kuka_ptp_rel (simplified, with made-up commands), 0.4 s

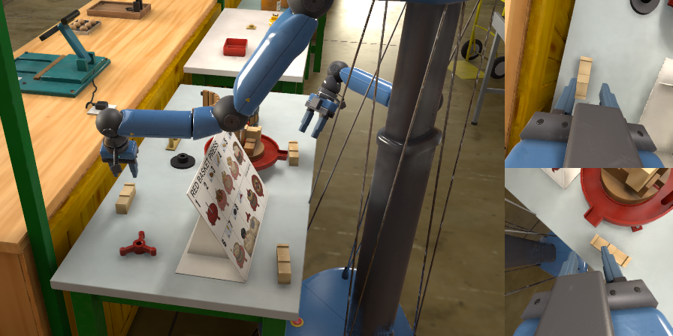R joints -13 -18 114 33 -92 -81, 305 -41 885, -6 54 -84, 99 11 1, 46. L joints 57 25 67 22 -95 -95, 420 584 884, 29 -24 -92, -64 -77 0, 45. Torso joints 765. Base. Camera -896 1124 1761, 67 -52 -53, -60 -80 3

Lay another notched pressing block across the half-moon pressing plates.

R: PTP_REL {A1 -0.02, A2 -0.07, A3 0.08, A4 -0.01, A5 0.02, A6 0.01}
L: PTP_REL {A1 1.71, A2 1.58, A3 -4.14, A4 -0.74, A5 2.04, A6 -2.75}
L: GRIP(70.4)
